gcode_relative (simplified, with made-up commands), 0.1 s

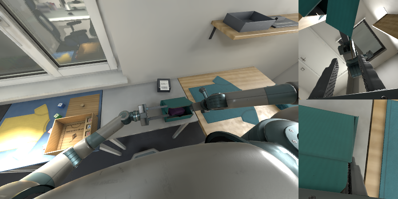R 381 -414 107, 38 -5 -92, -5 -100 3, 3. L 368 -195 196, -14 -98 12, 85 -5 53, 45. Base. Head -15 56. Camera 121 -20 747, 54 -14 -83, -26 -97 0

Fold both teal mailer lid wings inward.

T1 G91 G1 X0.0 Y0.0 Z0.0 A0.0 B0.0 C0.0 S5.5
T2 G91 G1 X-0.1 Y-0.4 Z0.3 A-0.1 B0.3 C0.0 S45.0
